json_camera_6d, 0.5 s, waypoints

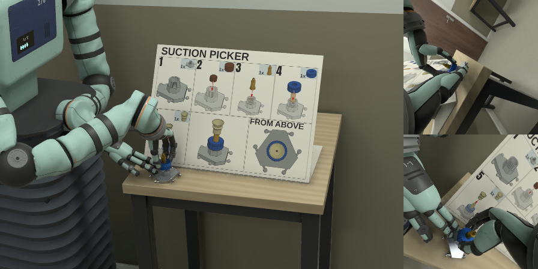R -93 64 1620, 4 89 45, 47 -41 78, 27, tips 13 19 104, 20 59 105, 5 59 106. L -181 100 1686, 23 77 60, -93 -2 38, 25, tips 47 -87 63, 23 -121 81, 4 -129 86. Base. Camera 827, -5 -89 -45
{"right": {"position": [-0.093, 0.064, 1.620], "rotation": [-0.881, -0.178, 0.439, 0.472, -0.411, 0.780], "gripper": 0.027, "thumb": [0.013, 0.019, 0.104], "index": [0.020, 0.059, 0.105], "middle": [0.005, 0.059, 0.106]}, "left": {"position": [-0.181, 0.100, 1.686], "rotation": [-0.302, 0.638, -0.708, -0.925, -0.018, 0.379], "gripper": 0.025, "thumb": [0.047, -0.087, 0.063], "index": [0.023, -0.121, 0.081], "middle": [0.004, -0.129, 0.086]}, "base": [0.000, 0.000, 0.000]}

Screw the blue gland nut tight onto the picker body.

{"right": {"position": [-0.092, 0.064, 1.620], "rotation": [-0.651, -0.317, 0.690, 0.758, -0.330, 0.563], "gripper": 0.034, "thumb": [0.012, 0.014, 0.104], "index": [0.020, 0.062, 0.105], "middle": [0.005, 0.063, 0.105]}, "left": {"position": [-0.182, 0.113, 1.698], "rotation": [-0.324, 0.650, -0.687, -0.937, -0.119, 0.330], "gripper": 0.010, "thumb": [0.047, -0.087, 0.063], "index": [0.026, -0.093, 0.101], "middle": [0.007, -0.113, 0.100]}, "base": [0.000, 0.000, 0.000]}
